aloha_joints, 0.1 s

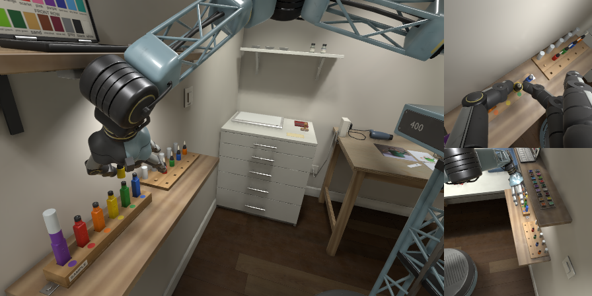R joints 28 72 59 90 75 -79 29, 876 -46 152, 31 -53 -79, -83 -56 6, 14, tips 0 -20 175, 30 103 174, 0 17 177, -30 98 176. Torso joints 691. Base. Camera 646 447 443, -3 -91 -41, -100 0 7
[0.486, 1.257, 1.025, 1.567, 1.313, -1.376, 0.503, 0.09, 0.000, -0.020, 0.175, 0.030, 0.103, 0.174, 0.000, 0.017, 0.177, -0.030, 0.098, 0.176, 0.691, 0.000, 0.000, 0.000]

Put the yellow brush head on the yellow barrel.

[0.439, 1.288, 1.025, 1.512, 1.305, -1.387, 0.501, 0.00, 0.000, -0.012, 0.172, 0.030, 0.108, 0.170, 0.000, 0.004, 0.172, -0.030, 0.098, 0.176, 0.691, 0.000, 0.000, 0.000]
